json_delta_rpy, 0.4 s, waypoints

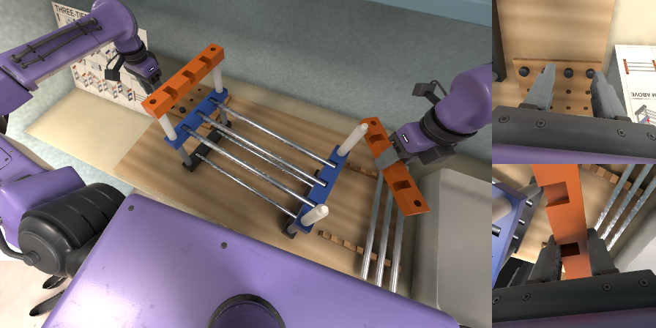R 411 -223 236, 1 0 -100, 48 -88 1, 36. L 460 459 174, 0 0 -100, 23 97 0, 49. Base. Head 20 64. Camera 109 21 633, 41 15 -90, 34 -94 0

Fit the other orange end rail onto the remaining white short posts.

{"right": {"position": {"x": -78.6, "y": 63.0, "z": 106.4}, "rotation": {"roll": 0.1, "pitch": 0.4, "yaw": -29.3}, "grip": 0.27}, "left": {"position": {"x": 0.0, "y": 0.2, "z": 0.0}}}
